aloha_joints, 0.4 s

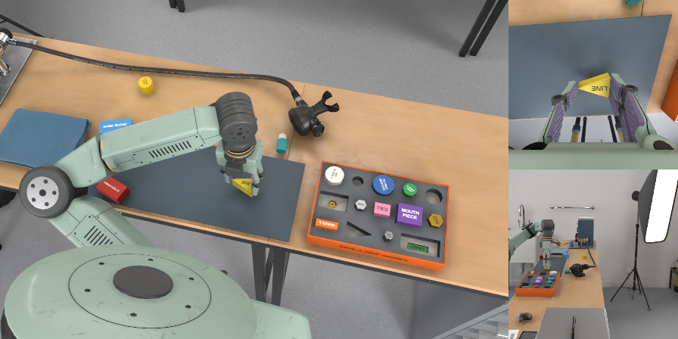R joints -71 107 61 129 58 100 -62, 535 2 55, -1 -1 -100, -8 -100 1, 53. Torso joints 580. Camera 88 -147 1000, 45 12 -89, 22 -98 -2
[-1.238, 1.864, 1.063, 2.259, 1.006, 1.745, -1.074, 0.44, 0.580]

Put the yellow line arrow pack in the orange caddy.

[-1.233, 1.888, 1.029, 2.226, 0.970, 1.770, -1.069, 0.36, 0.580]
